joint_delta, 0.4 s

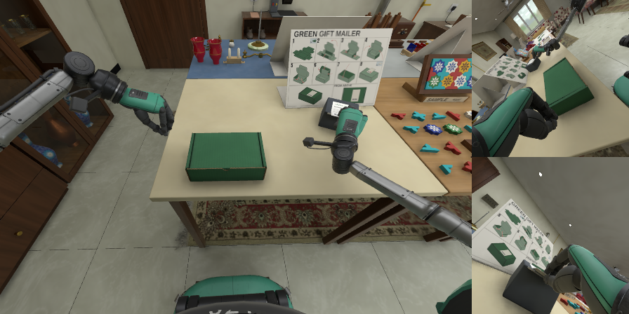R joints 28 53 -42 93 128 58 -71, 630 -411 886, 76 -40 -50, 45 -23 86, 0, tips 15 42 124, 21 53 126, 5 54 125, -13 52 122, -28 50 109. L joints 66 49 -52 82 106 -77 -61, 542 187 922, 1 -12 -99, -10 99 -12, 0, tips 14 -39 124, 21 -49 125, 5 -49 125, -13 -51 122, -27 -53 109. Torso joints 236. Base. Head -3 43. Camera 140 -4 1282, 63 -4 -77, -5 -100 1

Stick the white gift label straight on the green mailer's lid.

R498503502506505502497501t502517493i499492497m500496498r501496498l500500500 L500501500501500500500500t501495499i500499500m500500500r500499500l500500500 B500500500 E501500
